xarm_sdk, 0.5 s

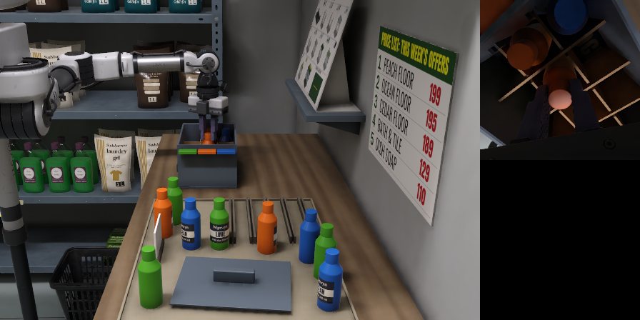R 616 437 118, 0 0 -100, 91 -42 0, 23. Base. Camera 668 -1062 587, 3 94 -34, 100 -3 1
arm.set_servo_cartesian([616.2, 436.9, 117.8, 180.0, 0.0, 65.1])
arm.set_gripper_position(177)
base.move(0.0, 0.0, 0.0)

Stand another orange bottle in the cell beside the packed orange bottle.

arm.set_servo_cartesian([615.9, 436.2, 115.9, 180.0, -0.1, 65.1])
arm.set_gripper_position(262)
